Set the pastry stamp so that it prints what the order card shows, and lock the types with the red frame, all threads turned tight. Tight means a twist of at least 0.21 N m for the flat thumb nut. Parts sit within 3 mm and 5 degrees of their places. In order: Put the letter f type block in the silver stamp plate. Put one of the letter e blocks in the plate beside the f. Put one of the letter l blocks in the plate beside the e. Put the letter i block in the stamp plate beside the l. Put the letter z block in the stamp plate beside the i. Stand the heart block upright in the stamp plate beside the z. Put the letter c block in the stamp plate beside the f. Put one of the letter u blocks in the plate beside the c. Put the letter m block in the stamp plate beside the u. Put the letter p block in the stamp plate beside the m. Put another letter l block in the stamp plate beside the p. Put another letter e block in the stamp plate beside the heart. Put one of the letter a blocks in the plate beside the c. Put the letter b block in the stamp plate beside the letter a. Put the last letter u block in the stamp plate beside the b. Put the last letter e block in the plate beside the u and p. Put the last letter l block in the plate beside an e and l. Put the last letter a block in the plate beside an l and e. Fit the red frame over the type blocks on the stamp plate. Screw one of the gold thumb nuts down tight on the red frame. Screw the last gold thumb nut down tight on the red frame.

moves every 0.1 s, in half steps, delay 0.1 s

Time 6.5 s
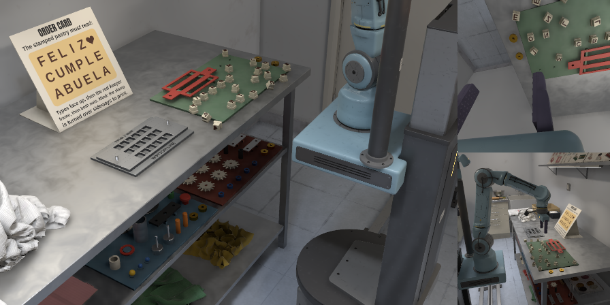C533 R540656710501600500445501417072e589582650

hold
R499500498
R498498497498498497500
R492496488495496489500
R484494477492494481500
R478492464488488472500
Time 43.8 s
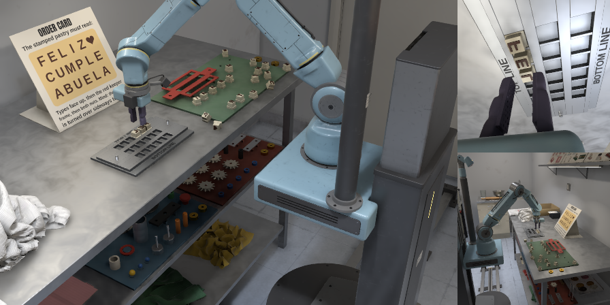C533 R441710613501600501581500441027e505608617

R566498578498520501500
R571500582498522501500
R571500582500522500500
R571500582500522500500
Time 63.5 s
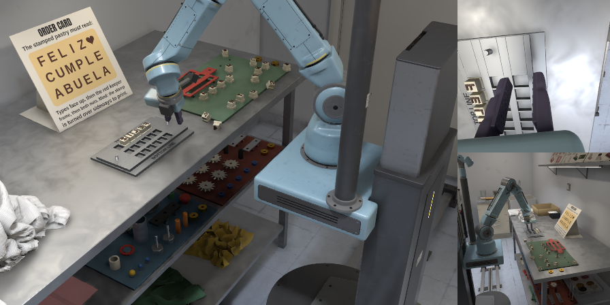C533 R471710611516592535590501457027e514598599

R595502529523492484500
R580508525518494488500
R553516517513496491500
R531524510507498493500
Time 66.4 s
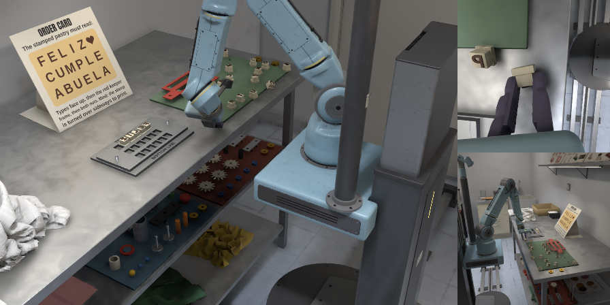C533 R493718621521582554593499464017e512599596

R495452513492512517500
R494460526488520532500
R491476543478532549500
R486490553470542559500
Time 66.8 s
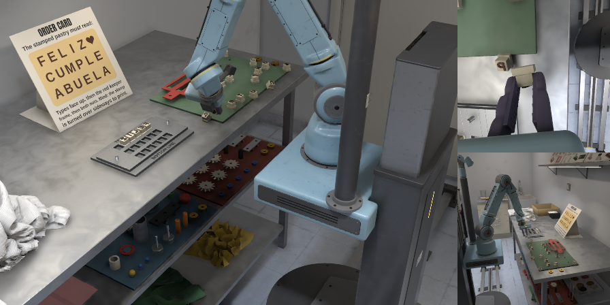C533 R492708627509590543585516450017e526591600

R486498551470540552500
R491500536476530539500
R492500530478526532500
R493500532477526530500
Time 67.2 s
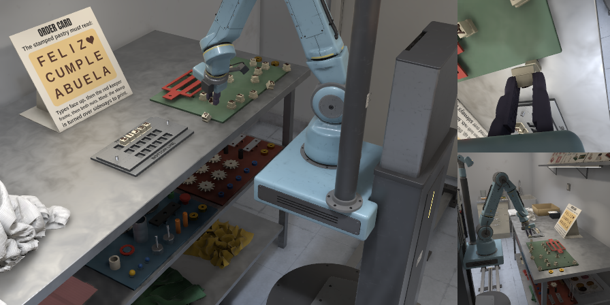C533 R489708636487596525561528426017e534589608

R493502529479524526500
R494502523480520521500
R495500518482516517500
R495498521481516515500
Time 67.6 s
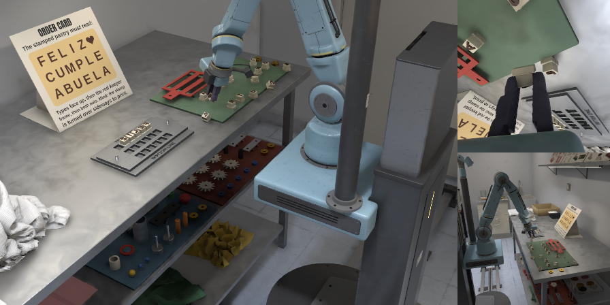C533 R488708641474595514544525414017e540589619

R495500518481516515500
R496500519482516517500
R495500518482514517500
R495502521480516516500
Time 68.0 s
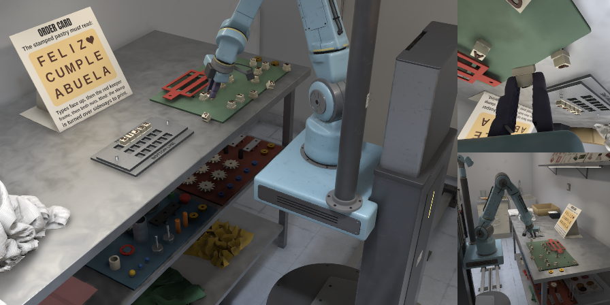C533 R487708645463593505531517407017e548592632

R493506525475520517500
R494506526474520518500
R496514519479516515500
R499528513485510510500
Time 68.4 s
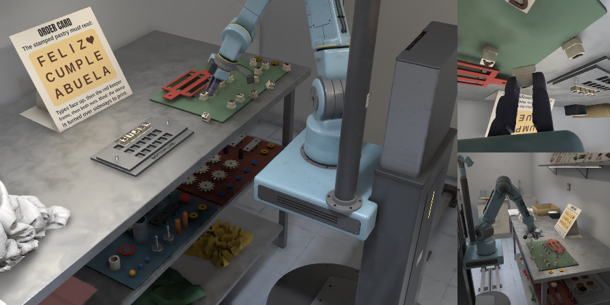C533 R486709650453588496517504402017e558599649

R497532507493504505500
R499528503
R499518498
hold
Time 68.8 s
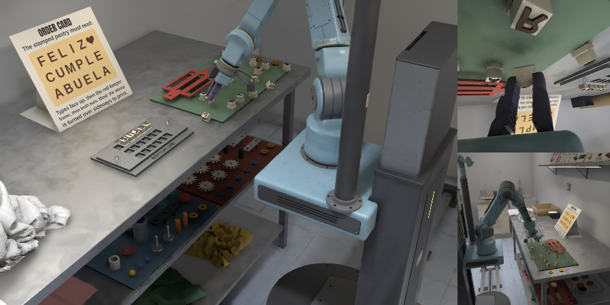C533 R485716651450586493514500401017e556604654

hold
hold
R502502499
R501506502
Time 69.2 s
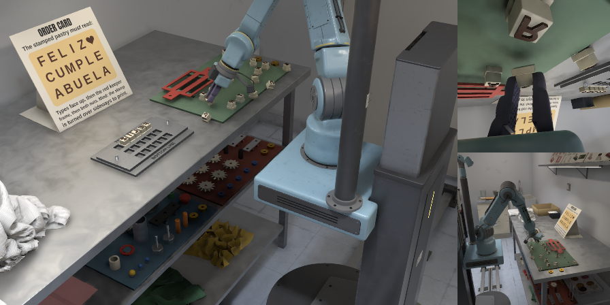C533 R486716651450586493514500401017e555604654

R500508500
R500508500
R502508499
R500510500
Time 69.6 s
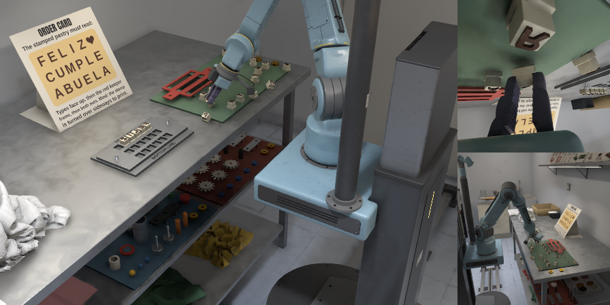C533 R486718651450586493514500401017e554605655

R500508500
R500500500
hold
hold
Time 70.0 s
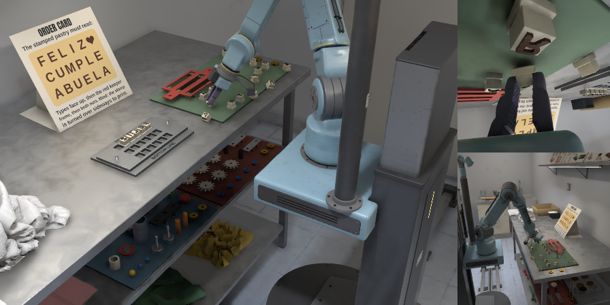C533 R486718651450586493514500401017e554605655

hold
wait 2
R498500501500500500510
hold
hold
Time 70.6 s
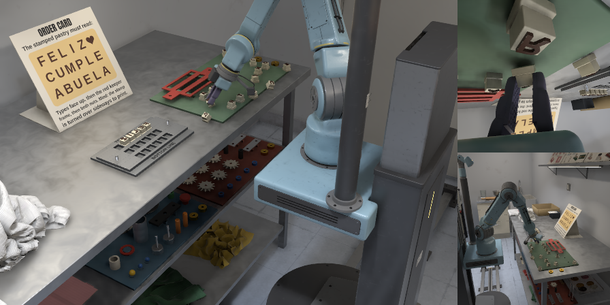C533 R486718651450586493514500401027e554605655

hold
hold
hold
R501490497
R501480494
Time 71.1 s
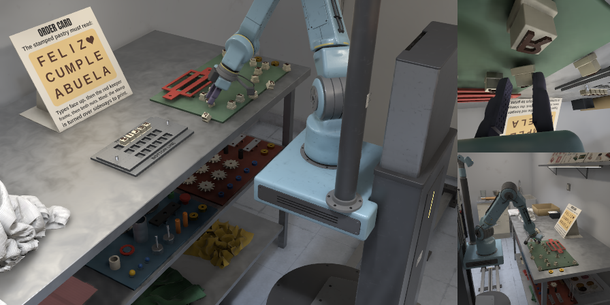C533 R486716651450586493514500401027e554604655

R501470494501500497500
R502466499500500493500
R504472499501500477500
R507486500504500461500
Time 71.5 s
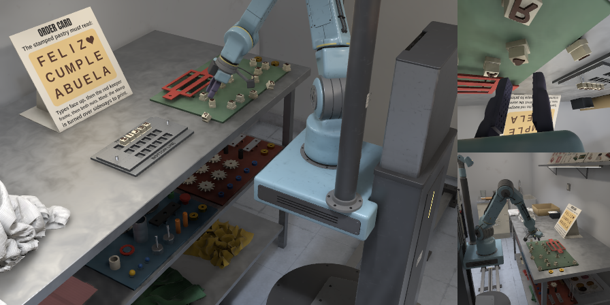C533 R487710651461592494514500401027e556599648

R505496497508498448500e431480443
R509502499509498443500
R508506502509500453500e438504477
R504508499506500469500
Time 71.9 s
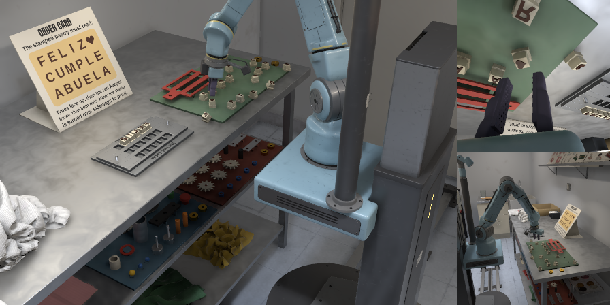C533 R488711650496600499515500401027e542597639

R504508499503500483500
R502506499
hold
hold
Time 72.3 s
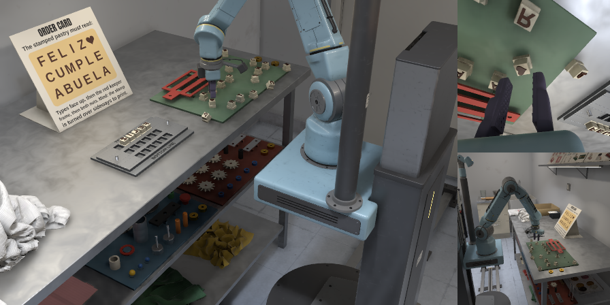C533 R489712650501600500515500401027e539598639

hold
R499506503
R499514503
R499522503501500497500
R499526503
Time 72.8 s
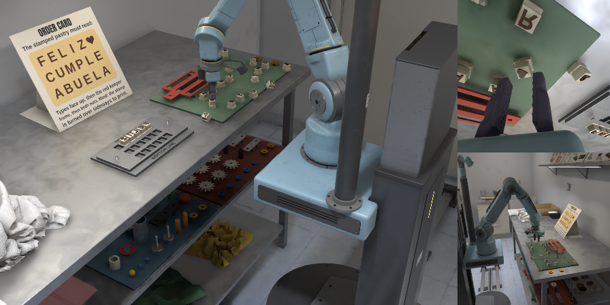C533 R489715651501600500515500401027e537600640

R499526503
R501522502500500500496
R499514503
R499508506
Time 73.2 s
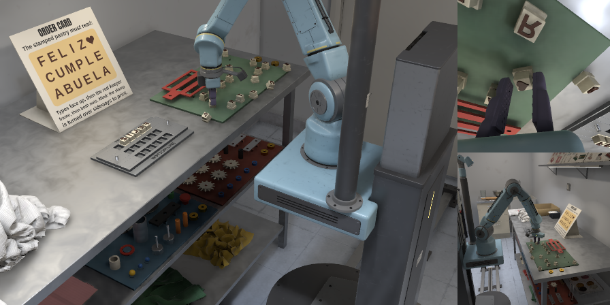C533 R488719651502600500515500401023e534602642

hold
hold
R499500498500500500487
hold
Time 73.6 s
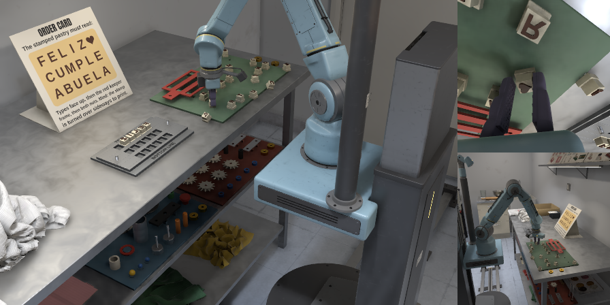C533 R488720652502600500515500401018e533602642

R500500500
hold
hold
hold
R500488500
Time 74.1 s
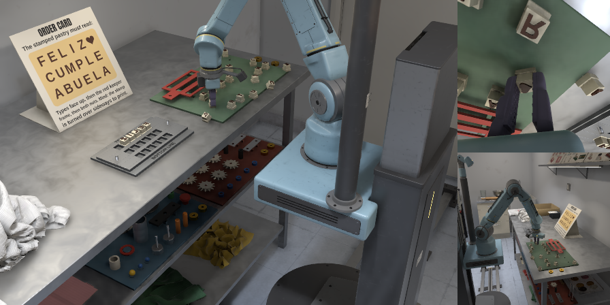C533 R488720652502600500515500401017e533602642

R500476500
R499462498500498500500
R494458495500496500500
R480462482500492500500
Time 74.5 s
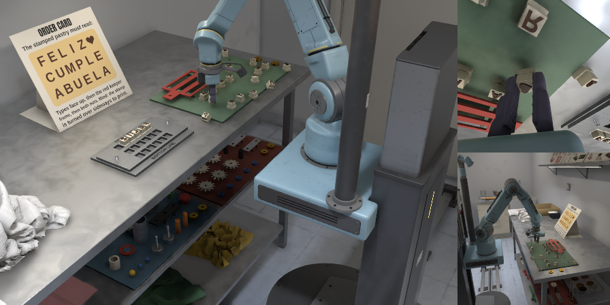C533 R488714652502600501516500401017e537599639

R465472466500486500500
R443486445500478500500
R426496427498472501500
R416500420498468501500
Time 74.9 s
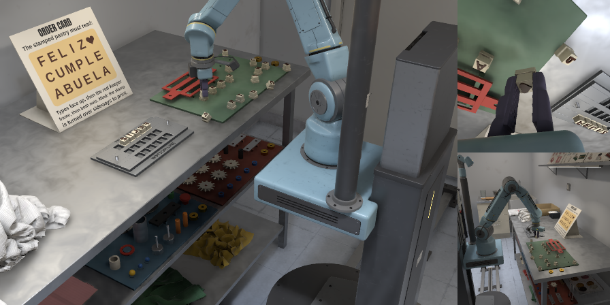C533 R476708640501600501531500405017e532599635

R413500416500466500500e436526488
R410500411500464500500
R409502414500464500500
R409500414501464502500
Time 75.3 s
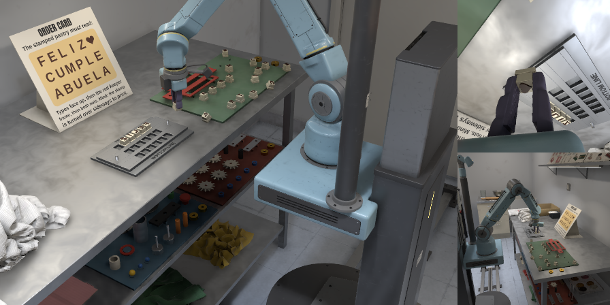C533 R459708624502600501552500415017e517605632

R411500413501466502500
R412500415498466501500
R413502416498466501500
R422502425500470500500
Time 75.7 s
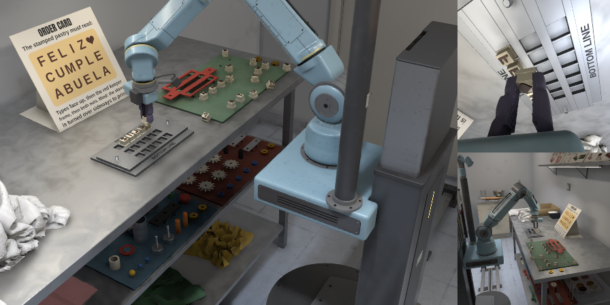C533 R437709603501600501575500434017e501615624

R435502438500474500500
R457504459500482500500
R477510477500492500500
R492518491e487518502
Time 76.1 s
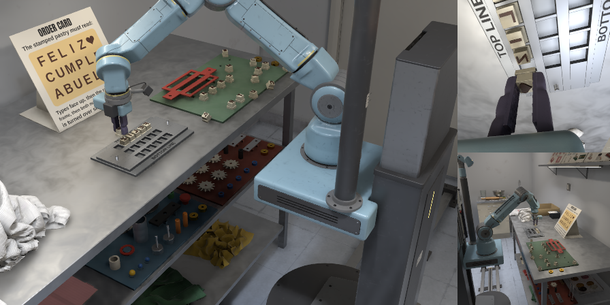C533 R426710593501600501584500445017e493621618

R496526498499498503500
R500526500
R500518500500500500500
R500508500
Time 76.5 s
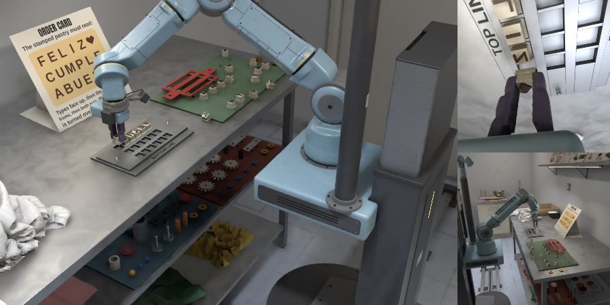C533 R426715593501600501584500446017e491624619

hold
hold
hold
R500502500
R498504501
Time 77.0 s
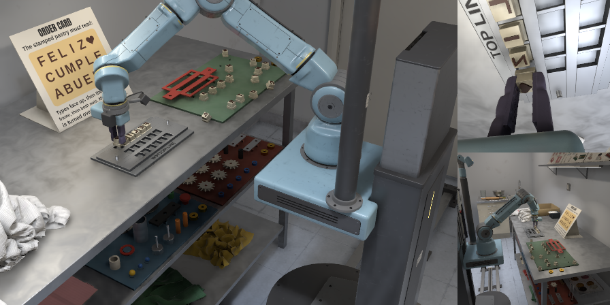C533 R426715593501600501584500446017e491624619

R499508503
R501508502
R500508500
R500510500
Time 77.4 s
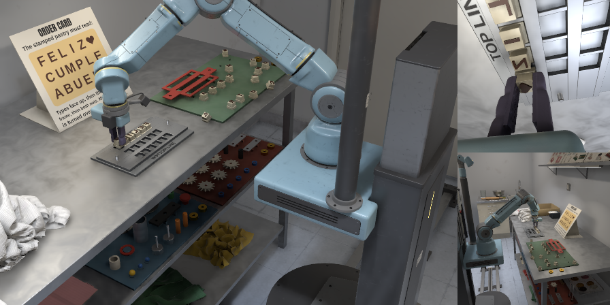C533 R426716593501600501584500446017e490625619

R500510500
R500508500
R500508500
R500506500
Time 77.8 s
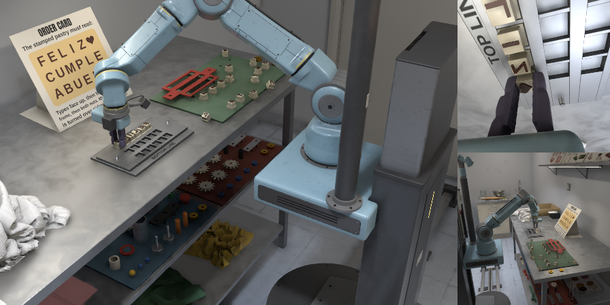C533 R426719593501600501584500446017e490626619

hold
hold
R500500500500500500510
R500500500500500500506
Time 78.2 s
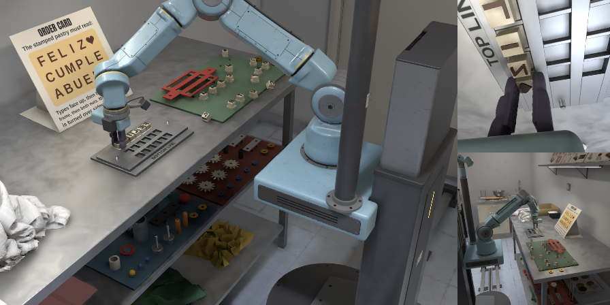C533 R426719593501600501584500446017e490626619

hold
hold
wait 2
R502490499
R503478498
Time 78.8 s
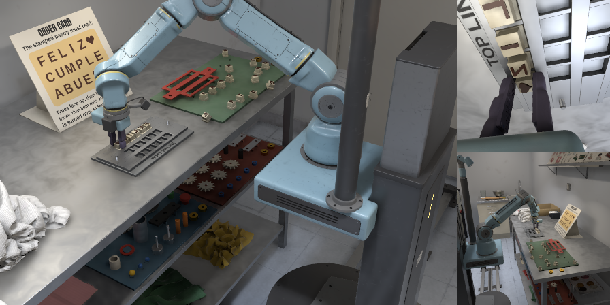C533 R426718593501600501584500446023e490626619

R504466499501502502500
R506464505500506500500
R513470523500518500500
R525482543500534500504
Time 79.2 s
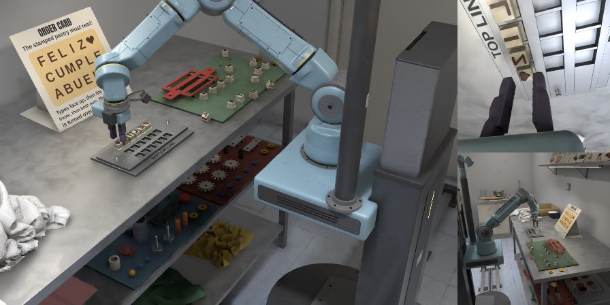C533 R427712594500600501582501442023e494621619

R542492568500556500500
R556498588500572500500
R564498599500582500500
R569498603500588500500e558464535
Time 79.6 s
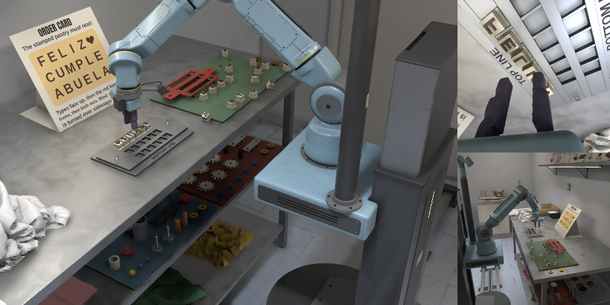C533 R439710613500600501540501408027e504613625

R570500602500588500500
R570500605500588500500
R569500603500586500500
R569500603500586500500
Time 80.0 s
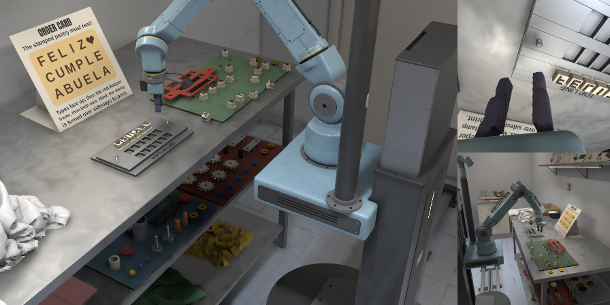C533 R455710635500600501475501403027e516606631

R571500607500588500500
R573500605500588500500
R571500604500588500500
R570500605500588500500e535496527
